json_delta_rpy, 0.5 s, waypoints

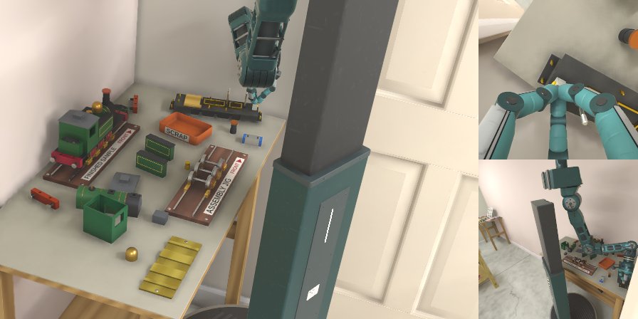R 311 -272 73, 0 0 -100, 78 63 0, 0, tips 0 -8 153, 7 4 154, -7 4 154. Base. Camera -850 1215 1013, 53 -66 -52, -72 -68 12

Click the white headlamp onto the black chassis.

{"arm": {"position": {"x": -4.7, "y": -2.5, "z": -10.6}, "rotation": {"roll": 2.7, "pitch": -3.5, "yaw": 1.8}, "thumb": {"thumb_x": 0.0, "thumb_y": 4.8, "thumb_z": -2.4}, "index": {"index_x": -6.8, "index_y": -3.9, "index_z": -3.5}, "middle": {"middle_x": 7.4, "middle_y": -3.7, "middle_z": -3.8}}, "base": {"forward": -0.2, "left": 0.0, "turn_left": 0.0}}
